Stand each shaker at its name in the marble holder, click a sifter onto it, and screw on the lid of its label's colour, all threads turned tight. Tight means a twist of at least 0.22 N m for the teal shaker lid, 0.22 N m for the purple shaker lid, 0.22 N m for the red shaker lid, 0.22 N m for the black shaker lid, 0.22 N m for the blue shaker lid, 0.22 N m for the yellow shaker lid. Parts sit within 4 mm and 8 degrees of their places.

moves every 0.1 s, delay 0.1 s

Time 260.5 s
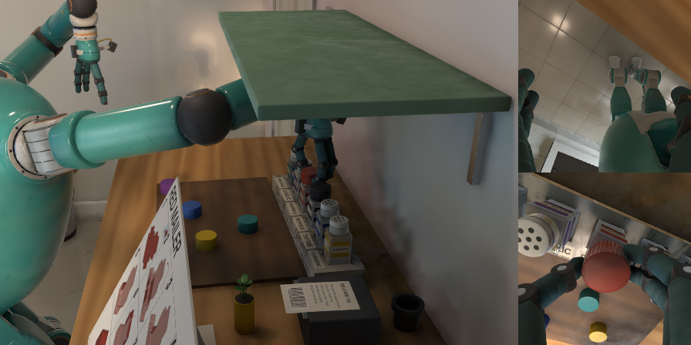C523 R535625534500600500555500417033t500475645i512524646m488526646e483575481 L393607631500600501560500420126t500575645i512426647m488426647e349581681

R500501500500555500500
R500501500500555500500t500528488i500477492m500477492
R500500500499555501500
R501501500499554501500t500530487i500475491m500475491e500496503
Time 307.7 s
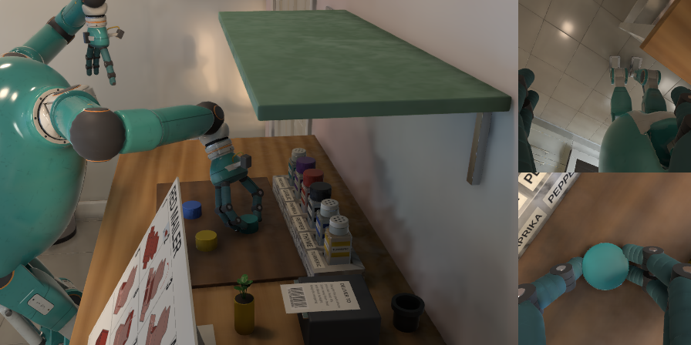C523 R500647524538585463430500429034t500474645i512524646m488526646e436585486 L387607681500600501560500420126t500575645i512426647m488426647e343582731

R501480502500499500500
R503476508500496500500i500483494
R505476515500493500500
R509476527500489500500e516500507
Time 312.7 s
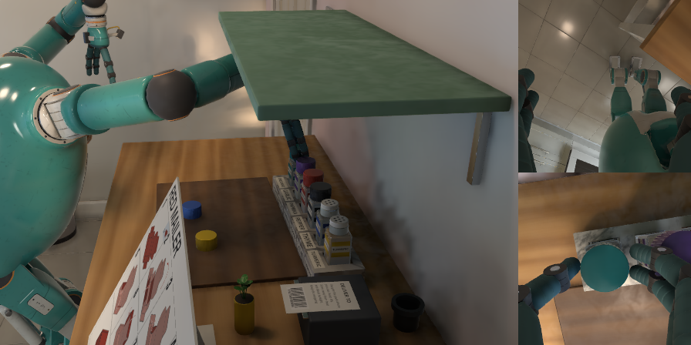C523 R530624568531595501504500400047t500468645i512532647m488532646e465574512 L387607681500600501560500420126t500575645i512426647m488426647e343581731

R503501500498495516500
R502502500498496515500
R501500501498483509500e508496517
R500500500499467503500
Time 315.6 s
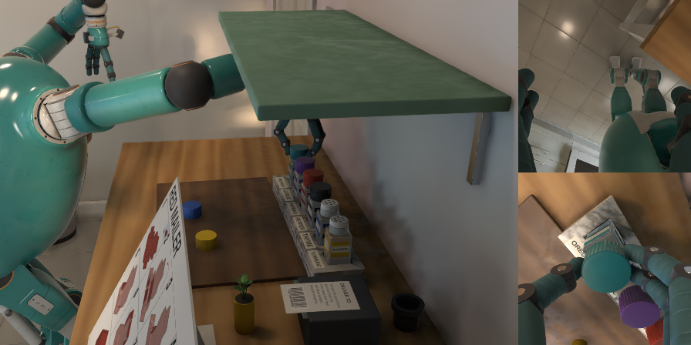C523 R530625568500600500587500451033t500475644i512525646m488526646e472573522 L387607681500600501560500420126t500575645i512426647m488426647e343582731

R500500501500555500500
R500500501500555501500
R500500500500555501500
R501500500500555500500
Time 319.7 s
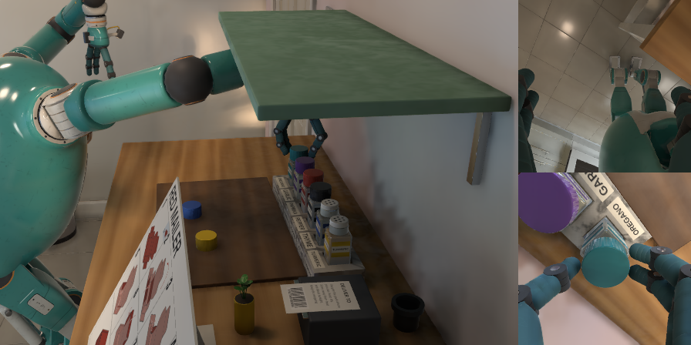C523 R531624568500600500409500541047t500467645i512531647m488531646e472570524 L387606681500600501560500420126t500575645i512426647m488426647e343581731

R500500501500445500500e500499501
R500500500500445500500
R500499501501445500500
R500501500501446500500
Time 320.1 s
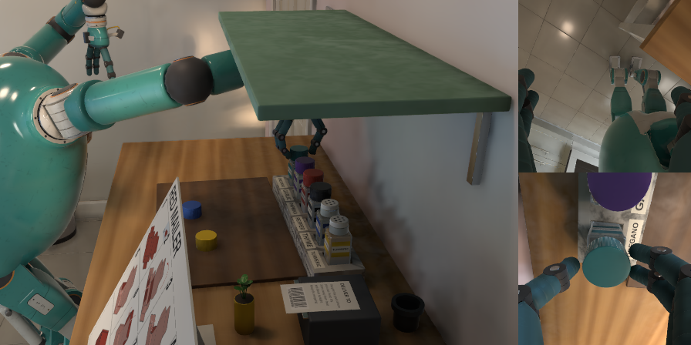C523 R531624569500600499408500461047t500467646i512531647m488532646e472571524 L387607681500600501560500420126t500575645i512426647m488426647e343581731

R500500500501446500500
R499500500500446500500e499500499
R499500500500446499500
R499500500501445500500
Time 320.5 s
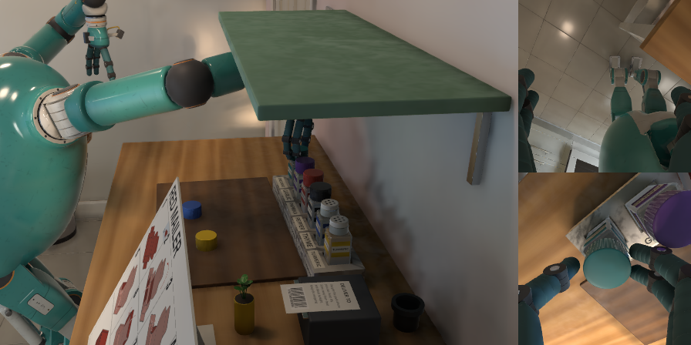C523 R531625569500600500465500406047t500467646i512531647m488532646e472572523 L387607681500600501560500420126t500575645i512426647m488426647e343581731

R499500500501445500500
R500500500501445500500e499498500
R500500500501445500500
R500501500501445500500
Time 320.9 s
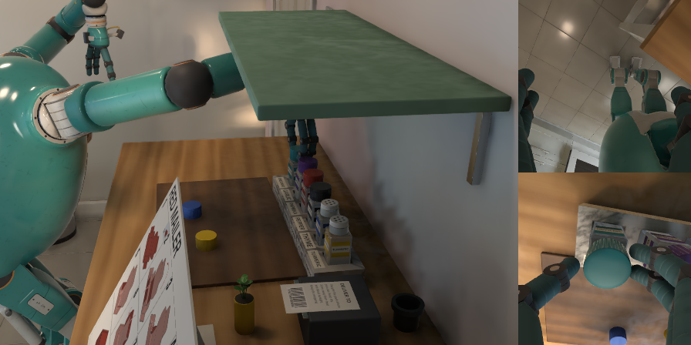C523 R530624569500600500545500410047t500467646i512531647m488531646e472572523 L387607681500600501560500420126t500575645i512426647m488426647e343581731

R500501499501446500500
R499500499500446499500
R499500499500448499500
R500500500500458500500
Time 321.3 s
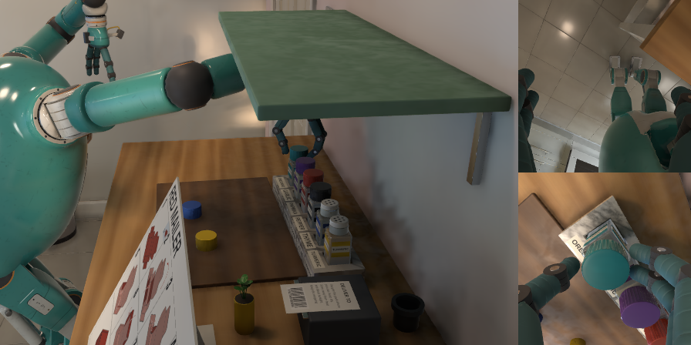C523 R530625568500600500596500471047t500467646i512531647m488532646e472573522 L387607681500600501560500420126t500575645i512426647m488426647e343581731

R501500500501471500500e500498501
R500501500500484500500
R500500500500495500500
hold
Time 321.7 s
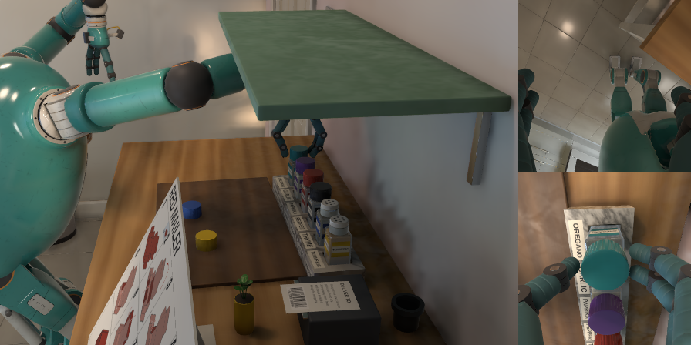C523 R530625568500600500598500518047t500467646i512531647m488532646e472573522 L387607681500600501560500420126t500575645i512426647m488426647e343582731

hold
R500501500t500504500i500496500m500496500
Rt500505500i500495500
Rt500505500i500495500m500496500
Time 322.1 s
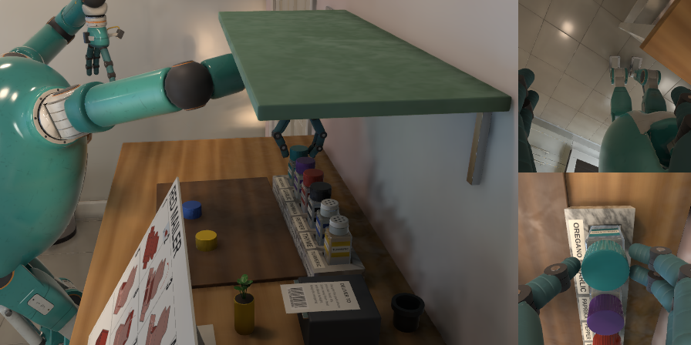C523 R530625568500600500598500518046t500468646i512531647m488531646e472573522 L387607681500600501560500420126t500575645i512426647m488426647e343582731

Rt500505500i500495500m500496500
Rt500505500i500495500m500496500
R500499500500502500500t500501500i500499500m500500501
R500499500500516500500t500513496i500491497m500491498
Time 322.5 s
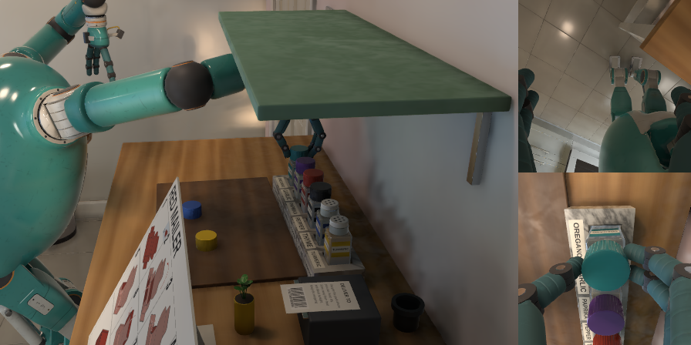C523 R530625568500600500598500517037t500473646i512526647m488527647e472573522 L387607681500600501560500420126t500575645i512426647m488426647e343582731

R500500501500533501500t500525490i500481494m500481494
R500500501500545501500t500534484i500474490m500474490
R500500501499551500500t500532484i500474490
R499500500499554500500t500532485i500473490m500473491e499497500
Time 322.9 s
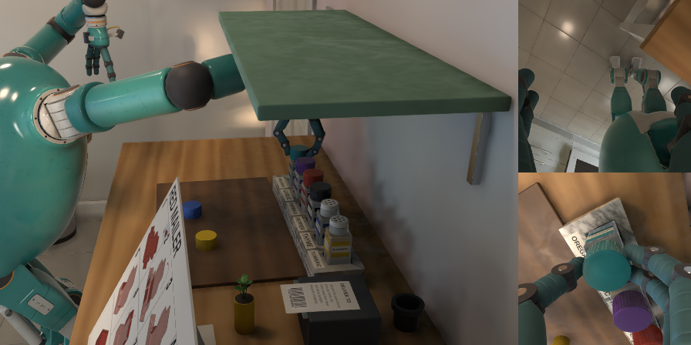C523 R530625569500600501594500466033t500475645i512525646m488526646e472573523 L387607681500600501560500420126t500575645i512426647m488426647e343582731

R499500501499555500500m500473490
R500499501500555500500
R501500501500554501500
R501500500500554501500
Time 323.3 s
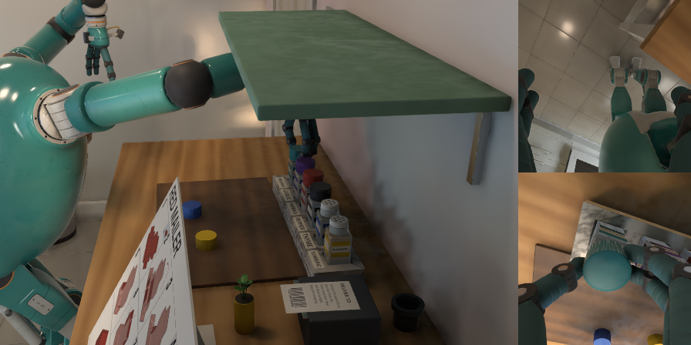C523 R530625569501600500539500408033t500476645i512525646m488526646e472572523 L387607681500600501560500420126t500575645i512426647m488426647e343582731

R500500500500555500500e499497500
R500500500500555500500
R500499500500555500500
R501500500499555501500
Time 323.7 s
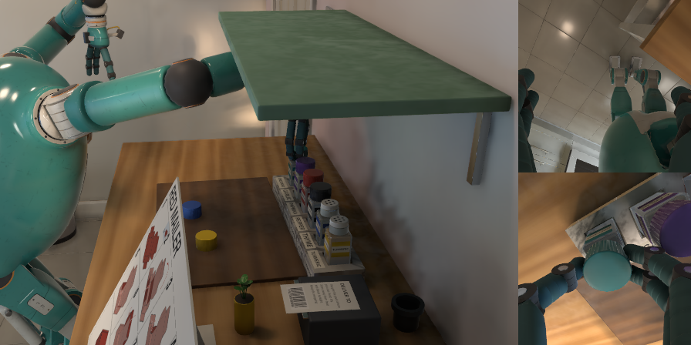C523 R530625569501600500460500408033t500476645i512525646m488526646e472572523 L387607681500600501560500420126t500575645i512426647m488426647e343582731

R501500500499555501500
R500500500500554500500e499497500
R500500499500555500500
R500499500500555500500
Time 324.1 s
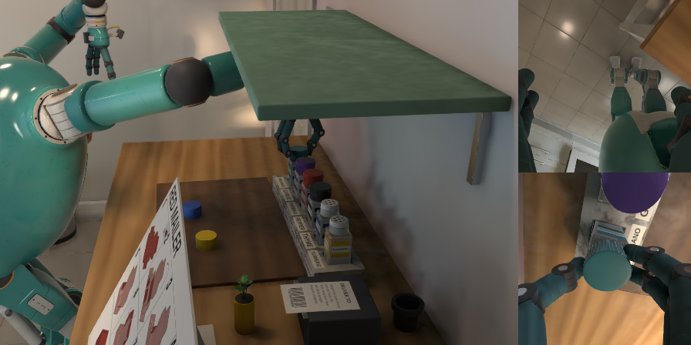C523 R531625569500600500409500458033t500476645i512525646m488526646e472571523 L387607681500600501560500420126t500575645i512426647m488426647e343582731

R500500500499555500500
R500500500499554500500
R500500500500554501500e499497501
R499500499500555501500
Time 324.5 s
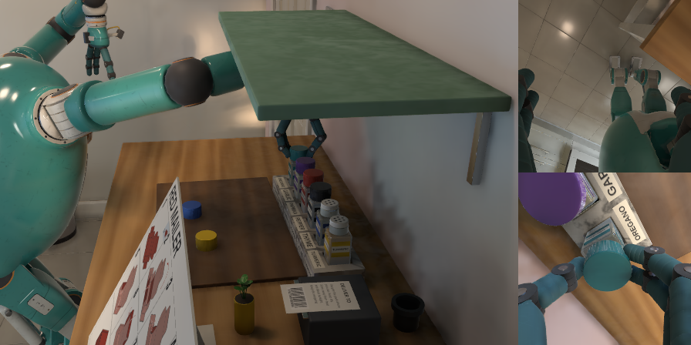C523 R531626568500600499411501546033t500476645i512525646m488526646e472571523 L387607681500600501560500420126t500575645i512426647m488426647e343582731

R499500500500555500500
R499500500500555500500
R499499500500552500500
R499500500500540501500
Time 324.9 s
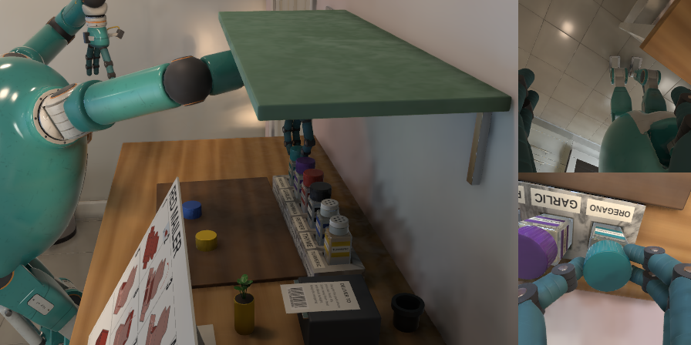C523 R530626568500600500474500596033t500476645i512525646m488526646e471570523 L387607681500600501560500420126t500575645i512426647m488426647e343582731

R500500500500528501500e499496501
R500500501500522500500
R500499501500518500500
R500500500500511500500
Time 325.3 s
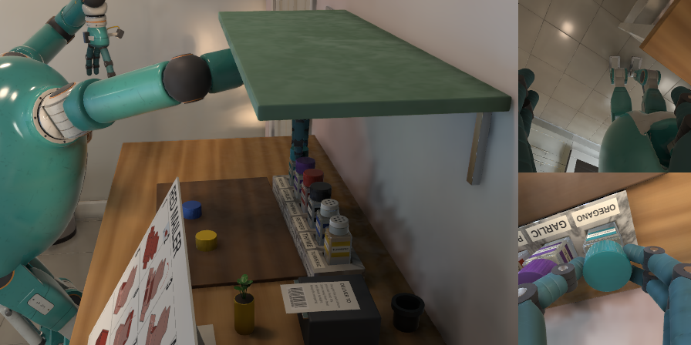C523 R530626568500600500515500599033t500476645i512525646m488526646e471569523 L387607681500600501560500420126t500575645i512426647m488426647e343581731

hold
hold
R500500500500507500500
R501499500500512500500
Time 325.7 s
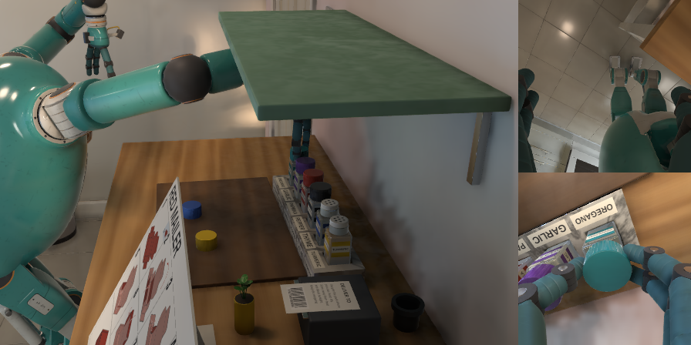C523 R530626568500600500521500598033t500476645i512525646m488526646e471570523 L387607681500600501560500420126t500575645i512426647m488426647e343581731

R501499500500509500500
hold
R500500500500502500500
hold
Rt500524490i500479493m500479493
R500499500t500509497i500493498m500493498
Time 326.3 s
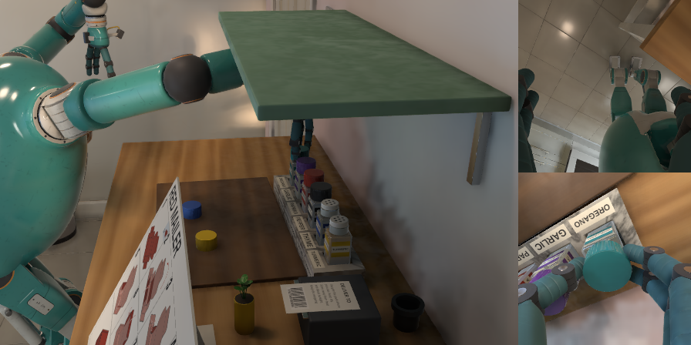C523 R530626568500600500530500595033t500475645i512525646m488526646e471570523 L387607681500600501560500420126t500575645i512426647m488426647e343581731

Rt500499500i500501500m500501500
Rt500498500i500502500m500502500
Rt500497500i500503500m500503500
Rt500497500i500504500m500504500
Rt500491500i500509500m500508500
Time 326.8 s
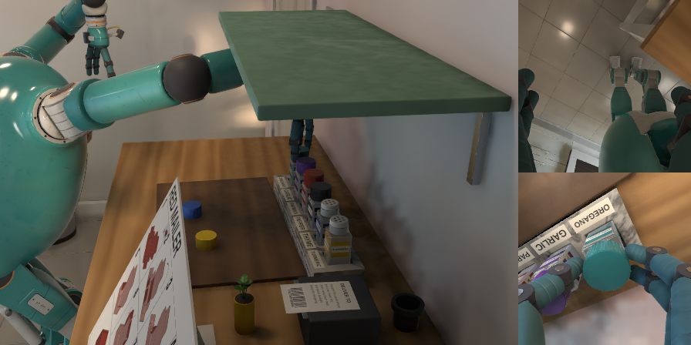C523 R530625568500600500532500595040t500472645i512528647m488529646e471570523 L387607681500600501560500420126t500575645i512426647m488426647e343581731

Rm500506500
R499500501
R494500503i500502500
R489501506
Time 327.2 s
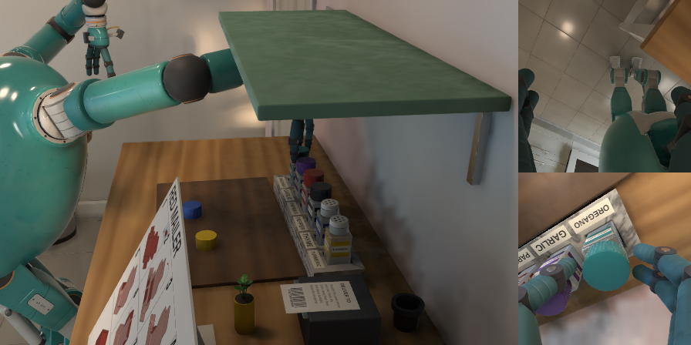C523 R530625568500600500532500595055t500464645i512535646m488535646e471569523 L387607681500600501560500420126t500575645i512426647m488426647e343581731

R481501508500499500500
R475502509500498501500
R472506509501493503500
R472511511502487506500
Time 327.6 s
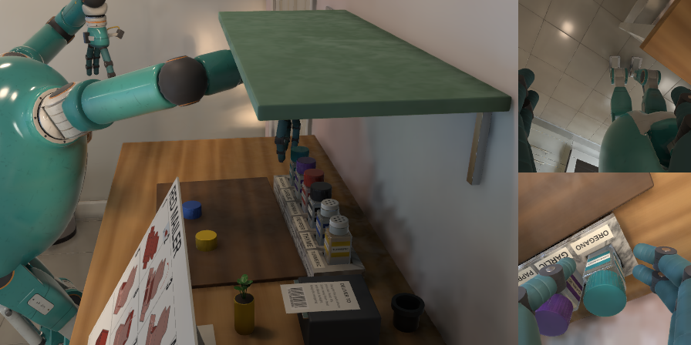C523 R521626572499600500529500596055t500463645i512535646m488536646e469570520 L387607681500600501560500420126t500575645i512426647m488426647e343581731

R469515513502479510500
R466516515502473513500
R465515516501471514500
R466512516499471514500e508496518
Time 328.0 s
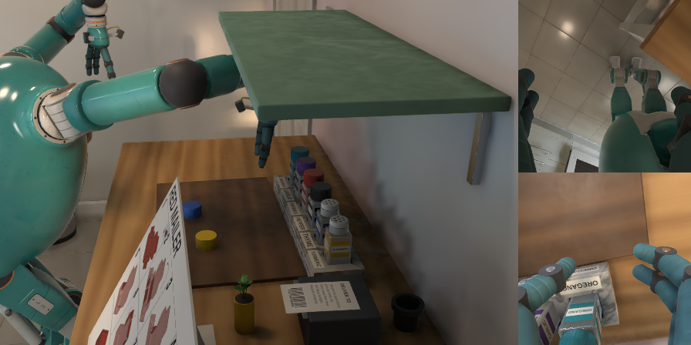C523 R507632578484599500496500600055t500463645i512535646m488536646e470571519 L387607681500600501560500420126t500575645i512426647m488426647e343581731

R471508514498475512500
R478504511498480508500
R488502506499489505500
hold
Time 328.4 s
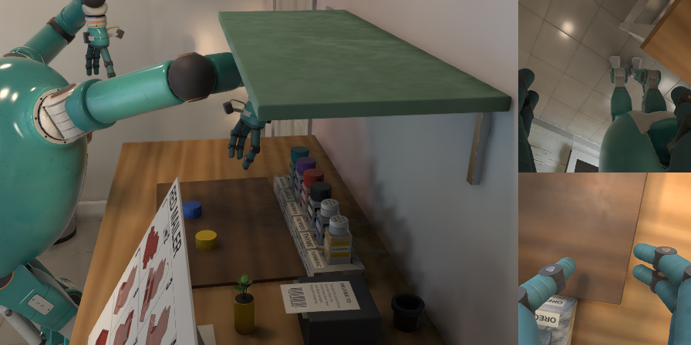C523 R495636583471595489462499593055t500463645i512535646m488536646e473570527 L387607681500600501560500420126t500575645i512426647m488426647e343582731

hold
hold
hold
B498497500
B493492500
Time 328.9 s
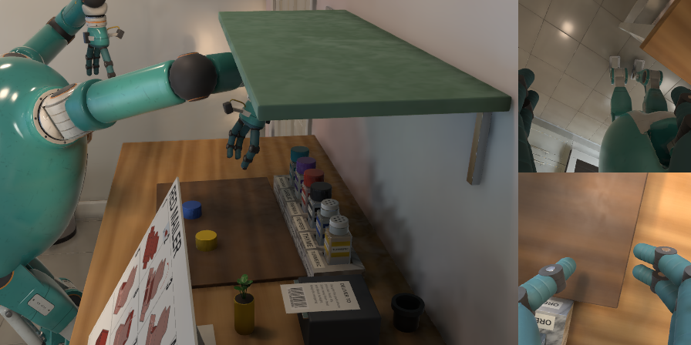C523 R495636584470595489462499592055t500463645i512535646m488536646e473570528 L387607681500600501560500420126t500575645i512426647m488426647e343582731

B489486500
B484480500
B480475500
B477471500
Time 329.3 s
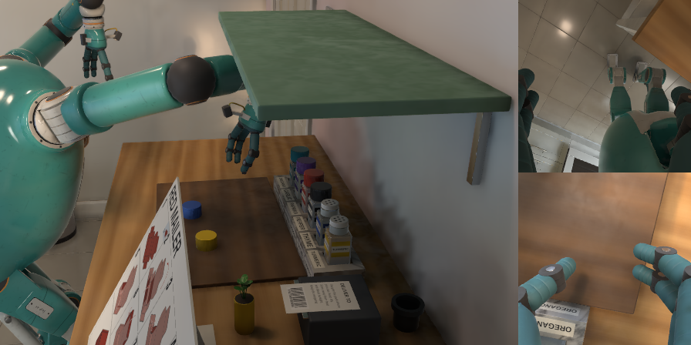C523 R495636575470595489462499592055t500463645i512535646m488536646e473570521 L387607672500600500560500420126t500575645i512426647m488426647e343582724

B475468500
B474466500
B473465500
B472465500
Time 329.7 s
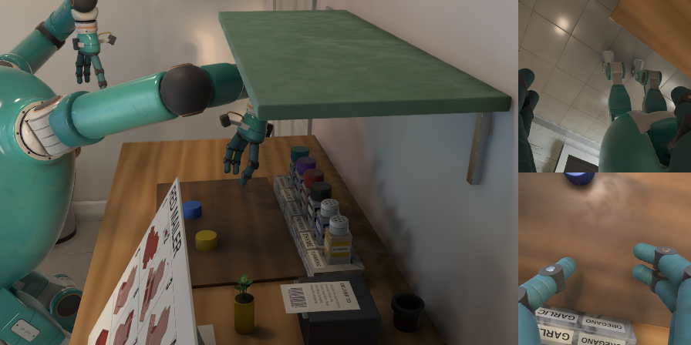C523 R494636557470595489462499592055t500463645i512535646m488536646e473570503 L387607654500600500560500420126t500575645i512426647m488426647e343582706

B473466500
B474467500
B476470500
B479473500
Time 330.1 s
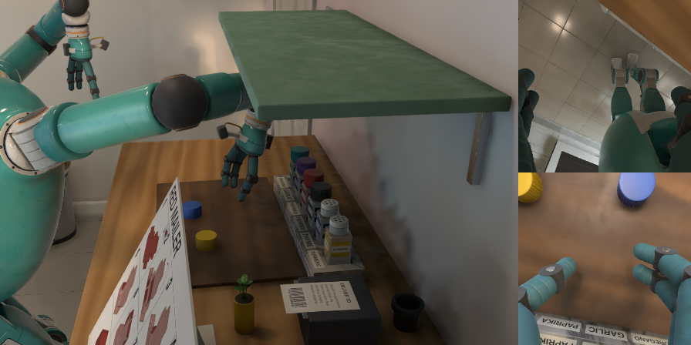C523 R494636537470595489462499592055t500463645i512535646m488536646e473570484 L386607635500600501560500420126t500575645i512426647m488426647e342582687

B483478500
B486483500
B491489500
B496494500
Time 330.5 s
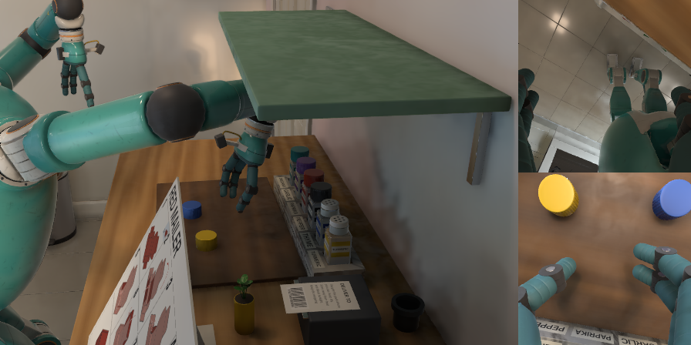C523 R494636526470595489462498592055t500463645i512535646m488536646e472570471 L386607623500600501560501420126t500575645i512426647m488426647e342582674

hold
hold
hold
hold
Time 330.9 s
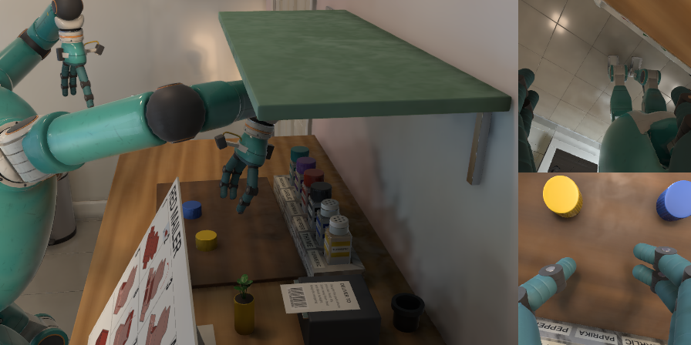C523 R494636525470595489462499592055t500463645i512535646m488536646e472570469 L386607622500600501560500420126t500575645i512426647m488426647e342582672

hold
hold
hold
R492500505499493502500
R483500510498485504500
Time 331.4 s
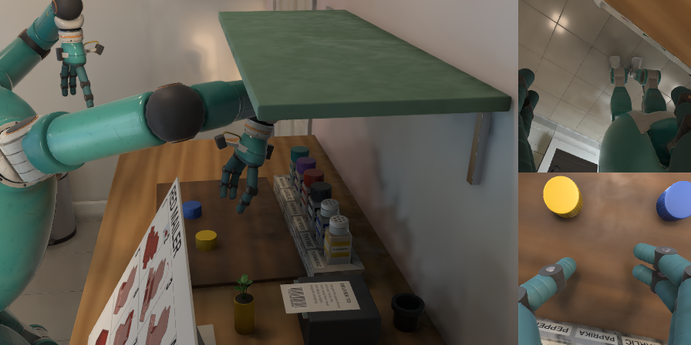C523 R494636525470595489462499592055t500463645i512535646m488536646e472570469 L386607622500600501560500420126t500575645i512426647m488426647e342582672

R475501514496478505500
R470501517495473505500
R468500520494470506500
R470499520494471506500
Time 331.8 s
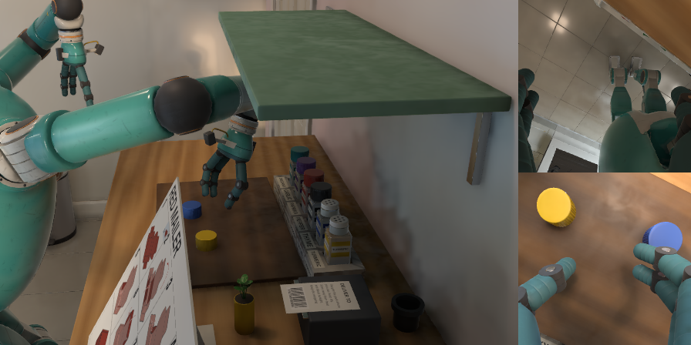C523 R484636531469592474435500576055t500463645i512535646m488536646e475568478 L386607622500600501560501420126t500575645i512426647m488426647e342582672

R474495520494475505500e504492537
R480493518494480503500e501490534
R486495513496486502500
R491500509497492502500
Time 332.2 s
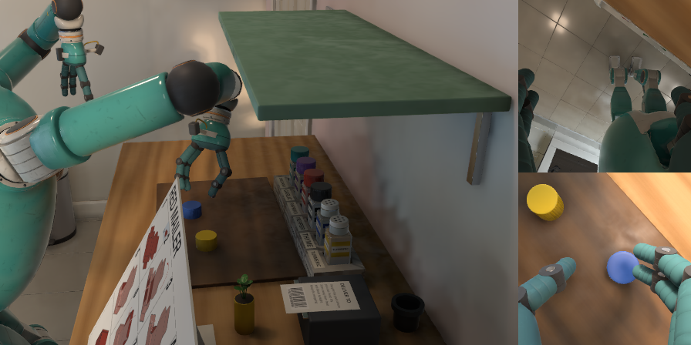C523 R473634539477586455411500547055t500463645i512535646m488536646e477565494 L386607622500600501560501420126t500575645i512426647m488426647e342582672

R495506505498496501500
R498509503499497500500
R499507502
hold
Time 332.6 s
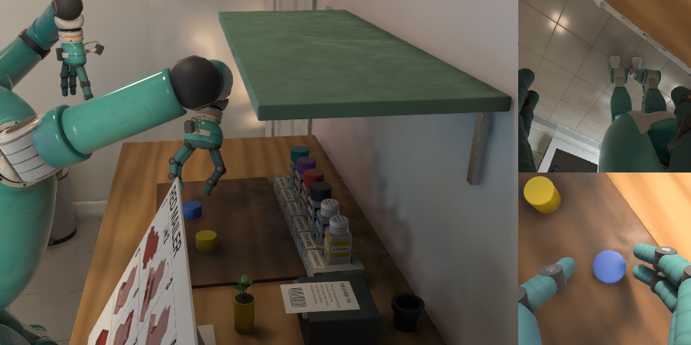C523 R470636542480585451408500538055t500463645i512535646m488536646e477566499 L386607622500600501560500420126t500575645i512426647m488426647e342582672

hold
hold
R499512499501501500500
R498523499
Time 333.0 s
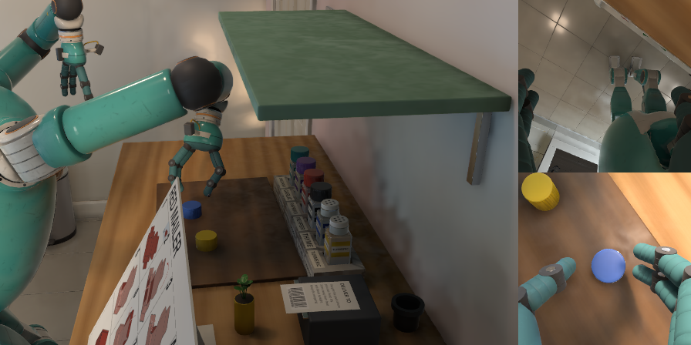C523 R470637542480585451407500538055t500463645i512535646m488536646e478566500 L386607622500600501560500420126t500575645i512426647m488426647e342582672

R499526499
R500522500
R500513500
hold
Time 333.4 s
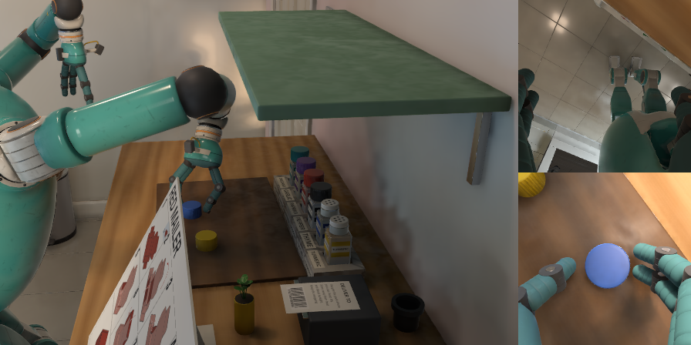C523 R469647542480585451408500538055t500463645i512535646m488536646e479570501 L386607622500600501560500420126t500575645i512426647m488426647e342582672

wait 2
Rt500505500i500495500m500495500
hold
Ri500495500m500495500
Rt500504500i500495500m500495500
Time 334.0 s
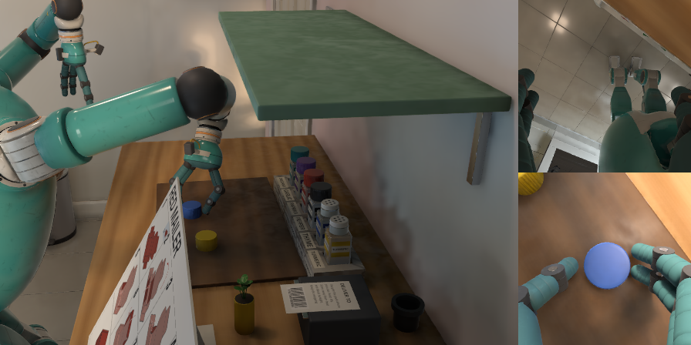C523 R469647542480585451408500538049t500466645i512532647m488533646e479571501 L386607622500600501560500420126t500575645i512426647m488426647e342582672

Rt500504500i500495500m500495500
Rt500504500i500495500m500495500
Rt500504500i500495500m500495500
Rt500499500i500495500m500501500
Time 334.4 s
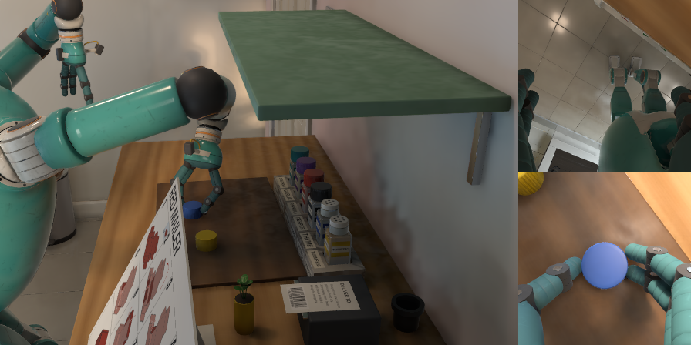C523 R469647542480585451408500538039t500471645i512527647m488528647e479571501 L386607622500600501560500420126t500575645i512426647m488426647e342582672

Rt500500501i500499500m500499500
Rt500513497i500492498m500490498
Rt500526491i500483494m500481494
Ri500482494m500481494
